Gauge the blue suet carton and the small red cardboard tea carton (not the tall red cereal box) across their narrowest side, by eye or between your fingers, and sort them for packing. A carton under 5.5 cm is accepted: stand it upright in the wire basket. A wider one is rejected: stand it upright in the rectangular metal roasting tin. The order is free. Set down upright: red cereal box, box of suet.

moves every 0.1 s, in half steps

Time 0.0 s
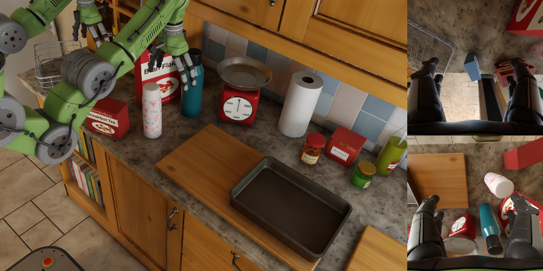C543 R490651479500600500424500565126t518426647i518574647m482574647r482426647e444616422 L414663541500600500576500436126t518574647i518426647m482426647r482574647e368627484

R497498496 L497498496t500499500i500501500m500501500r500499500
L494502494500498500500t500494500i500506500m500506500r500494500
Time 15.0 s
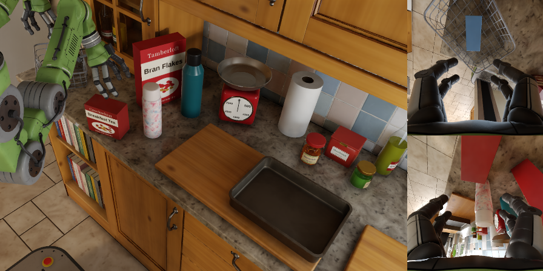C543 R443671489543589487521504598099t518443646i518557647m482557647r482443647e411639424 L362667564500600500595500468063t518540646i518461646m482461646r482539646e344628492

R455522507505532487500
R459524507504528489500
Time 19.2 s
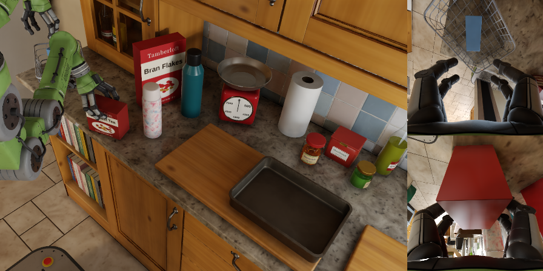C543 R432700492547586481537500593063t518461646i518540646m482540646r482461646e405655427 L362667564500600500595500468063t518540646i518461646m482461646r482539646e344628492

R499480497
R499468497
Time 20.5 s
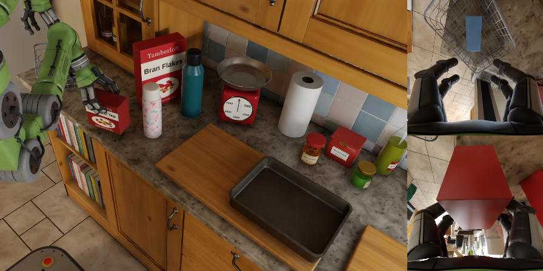C543 R434692489547587482537500593062t518461646i518540646m482540646r482461646e406650425 L362667564500600500595500468063t518540646i518461646m482461646r482539646e344627491

R543484439
R556482424500498500500
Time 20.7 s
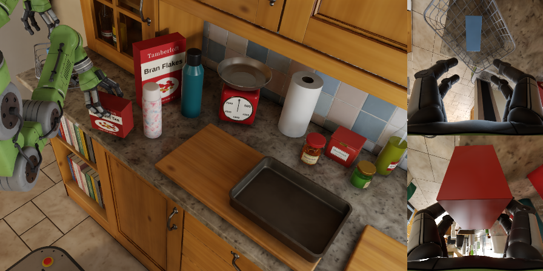C543 R439690483546587482537500593062t518461646i518540646m482540646r482461646e407651420 L362667564500600500595500468063t518540646i518461646m482461646r482539646e344627491

R566480418
R573478417498496499500
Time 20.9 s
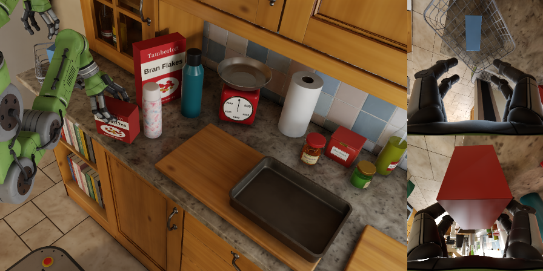C543 R446689474547587483535499593062t518461646i518540646m482540646r482461646e410652412 L362667563500600500595500468063t518540646i518461646m482461646r482539646e344627491

R579478423
R586478431498498499500
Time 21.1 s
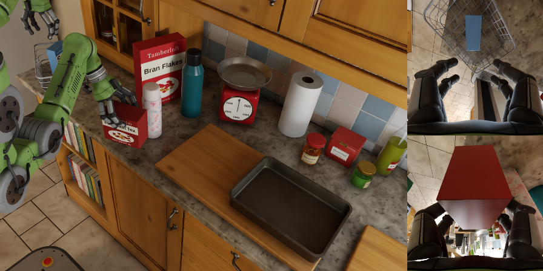C543 R455686467547587484534499594062t518461646i518540646m482540646r482461646e412653405 L362667563500600500595500468063t518540646i518461646m482461646r482539646e344627492

R591478438498498499500e523520471 Le501498503
R594478442498496499500
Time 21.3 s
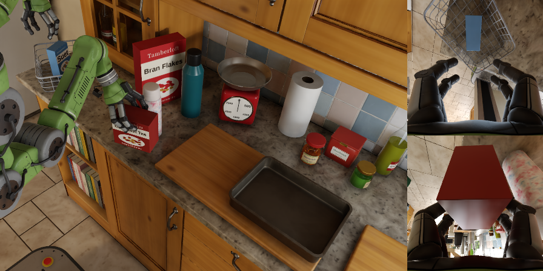C543 R464685461547587484533500594062t518461646i518540646m482540646r482461646e414655402 L362667564500600500595500468063t518540646i518461646m482461646r482539646e344627492

R597478444
R598474447498498499500
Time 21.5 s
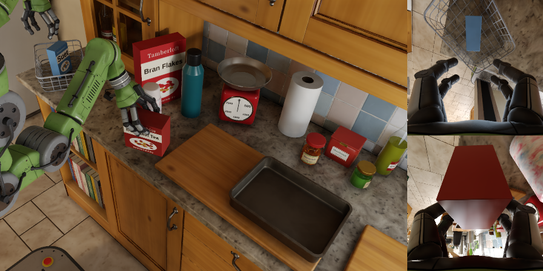C543 R475682456547587484532500595062t518461646i518540646m482540646r482461646e416657400 L362667564500600500595500468063t518540646i518461646m482461646r482539646e344627492

R598476447499496497500
R598476447
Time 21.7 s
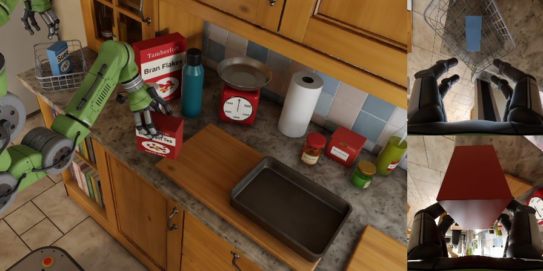C543 R485680450547587485530500595062t518461646i518540646m482540646r482461646e419657399 L362667564500600500595500468063t518540646i518461646m482461646r482539646e344627492

R597478448501496498500
R597480448
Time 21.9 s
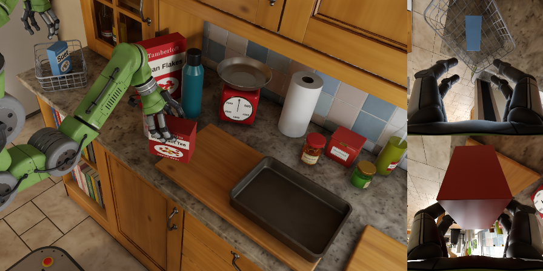C543 R495678445547587486529500596062t518461646i518540646m482540646r482461646e423658399 L362667563500600500595500468063t518540646i518461646m482461646r482539646e344627491

R597480448500496500500e541490500
R599484449
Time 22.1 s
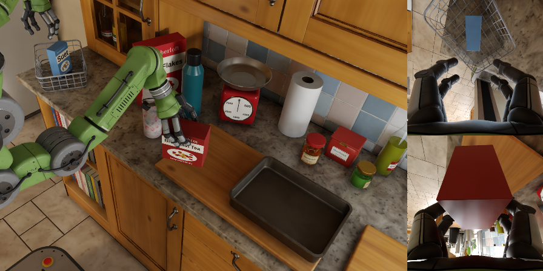C543 R506677440547587486528500596062t518461646i518540646m482540646r482461646e427657399 L362667564500600500595500468063t518540646i518461646m482461646r482539646e344627491

R599486449501496498500
R599492449499496497500
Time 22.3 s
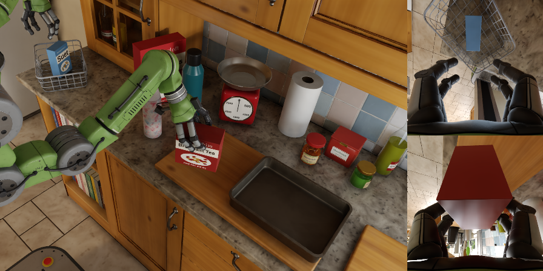C543 R516676435547587487527500596062t518461646i518540646m482540646r482461646e433656399 L362667563500600500595500468063t518540646i518461646m482461646r482539646e344627491

R600494452499496497500
R600496452501496498500
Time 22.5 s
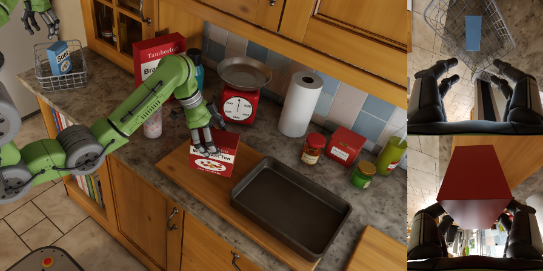C543 R527676431548587487526501597062t518461646i518540646m482540646r482461646e439655399 L362667563500600500595500468063t518540646i518461646m482461646r482539646e344627491

R600498452501496498500
R600498452501496498500
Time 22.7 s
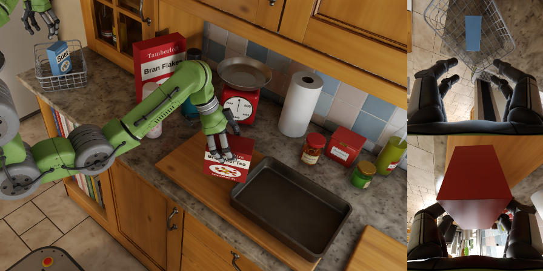C543 R538676426548587487524501597062t518461646i518540646m482540646r482461646e445654399 L362667563500600500595500468063t518540646i518461646m482461646r482539646e344627491

R601498453501496498500
R600498452502496496500e565474490
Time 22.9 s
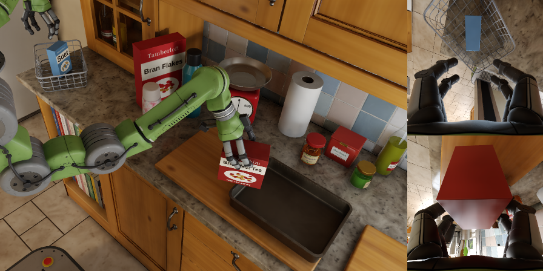C543 R549677421548587488523501597062t518461646i518540646m482540646r482461646e452652398 L362667563500600500595500468063t518540646i518461646m482461646r482539646e344627491

R599498454502496496500e565466490
R598498456501496498500
